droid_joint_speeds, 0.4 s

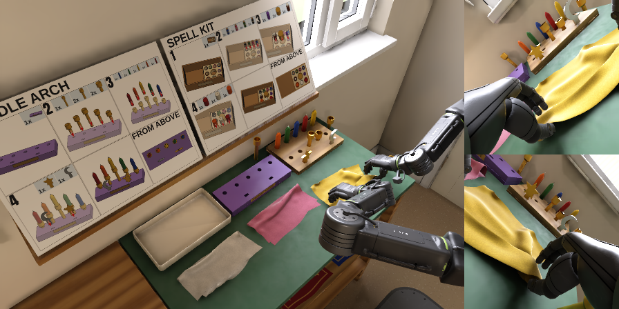R joints 93 35 -117 125 31 -76 107, 481 -82 33, 14 0 -99, 99 0 14, 26, tips 12 20 104, 17 59 105, 3 58 105, -11 59 102, -23 61 92. L joints 94 38 -118 126 30 -74 105, 481 99 34, 13 0 -99, -99 1 -13, 22, tips 12 -22 104, 18 -57 105, 3 -57 105, -11 -57 102, -23 -58 92. Torso joints 647. Base. Camera 120 905 1091, 53 -45 -72, -65 -76 0

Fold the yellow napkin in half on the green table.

[0.17, 0.00, 0.08, -0.13, 0.50, 0.15, -0.26, 0.47, 0.000, -0.013, 0.000, 0.000, 0.013, 0.000, 0.000, 0.013, 0.000, 0.000, 0.013, 0.000, 0.000, 0.010, 0.001, 0.14, 0.01, 0.11, -0.13, 0.50, 0.12, -0.28, 0.47, 0.000, 0.017, 0.000, 0.000, -0.016, 0.000, 0.000, -0.018, 0.000, 0.000, -0.018, 0.000, 0.000, -0.015, 0.000, 0.002, 0.000, 0.000, 0.000]
